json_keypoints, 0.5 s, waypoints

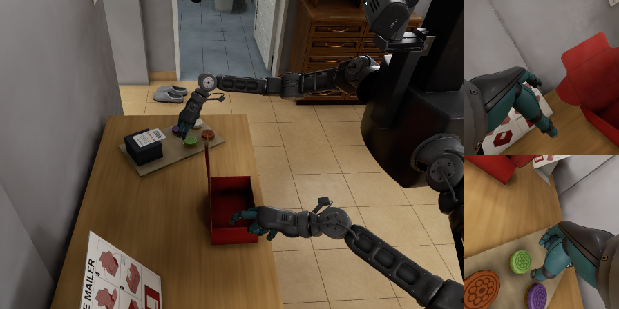R 643 -443 86, 22 -17 -96, 58 82 -1, 62, tips 15 9 124, 24 86 125, 6 86 126, -10 40 66. L 518 193 237, 47 -28 -84, -82 23 -53, 96, tips 15 12 123, 24 -104 125, 6 -106 125, -10 -40 66. Base. Camera 710 764 1017, -16 -73 -66, -98 17 5
{"right": {"points": [616.7, -422.4, 201.4, 619.5, -476.2, 86.6, 667.0, -409.4, 85.7], "thumb": [15.1, 8.7, 124.2], "index": [23.7, 85.6, 125.4], "middle": [5.9, 85.7, 125.6], "ring": [-10.0, 39.9, 65.6]}, "left": {"points": [461.6, 226.2, 337.5, 470.2, 206.1, 206.0, 564.8, 179.3, 267.5], "thumb": [14.8, 12.3, 122.9], "index": [23.8, -104.2, 124.8], "middle": [6.2, -106.4, 124.9], "ring": [-10.2, -40.4, 66.4]}, "base": [0.0, 0.0, 0.000]}

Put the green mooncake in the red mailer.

{"right": {"points": [611.5, -422.5, 198.9, 614.0, -476.3, 84.1, 661.5, -409.4, 83.1], "thumb": [15.2, 8.4, 124.2], "index": [23.6, 84.8, 125.1], "middle": [5.9, 85.5, 125.6]}, "left": {"points": [456.7, 226.0, 335.2, 465.4, 205.8, 203.7, 560.0, 179.0, 265.2], "thumb": [14.6, 12.4, 123.3], "index": [23.5, -105.9, 124.6], "middle": [6.2, -106.2, 124.9], "ring": [-10.2, -40.4, 66.3]}, "base": [0.0, 0.1, 0.001]}
